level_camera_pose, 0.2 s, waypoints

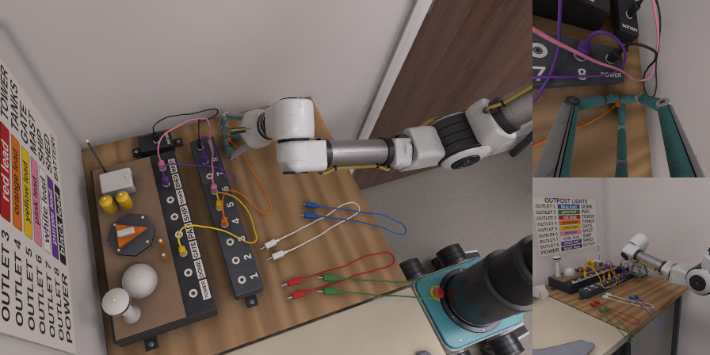R -62 784 578, -47 78 42, 28 -32 91, 6, tips 0 -11 199, 5 2 198, -10 7 199. Base. Camera 802, 4 86 51, 100 -5 0
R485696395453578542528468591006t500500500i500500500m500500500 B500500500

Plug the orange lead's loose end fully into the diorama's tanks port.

R484691395453578542528468591000t500504499i498500500m506494497
